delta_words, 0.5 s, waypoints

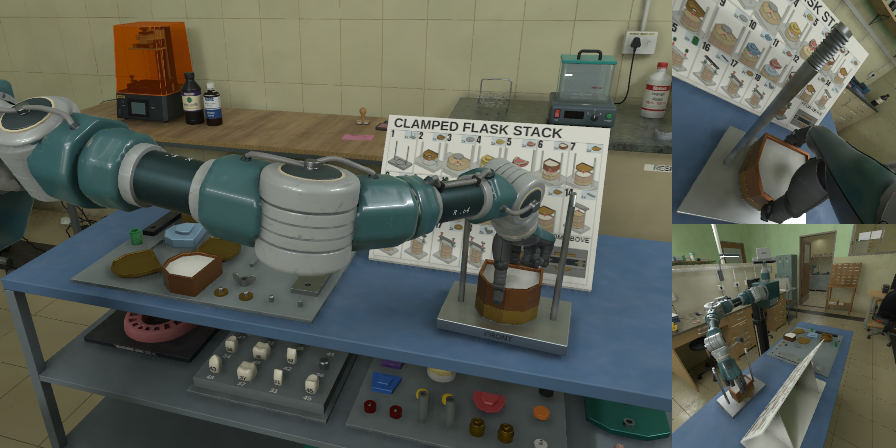R 271 466 791, 1 100 1, 58 -1 82, 83, tips 15 -2 125, 23 94 126, 6 97 125, -10 42 56, -22 42 51. Base. Camera 1397, -1 41 91, 100 2 0

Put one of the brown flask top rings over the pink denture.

R left 1 down 2 tipaway 0 open 9t500493499i500507499m500506500r499500501l501499501 B500500500
